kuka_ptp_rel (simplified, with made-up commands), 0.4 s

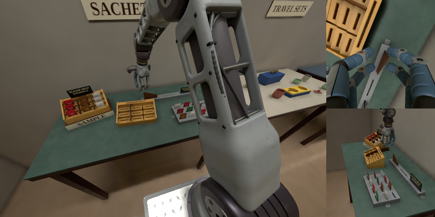R joints -9 34 86 9 54 -18, 926 137 161, 10 14 -98, 92 37 14, 24, tips 18 -20 146, 18 20 146, -18 20 146, -18 -20 146. Torso joints 370. Camera 306 168 527, 71 -20 -68, -27 -96 0

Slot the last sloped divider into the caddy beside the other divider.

PTP_REL {A1 4.78, A2 8.50, A3 -10.87, A4 3.56, A5 7.62, A6 12.19}
GRIP(24.5)
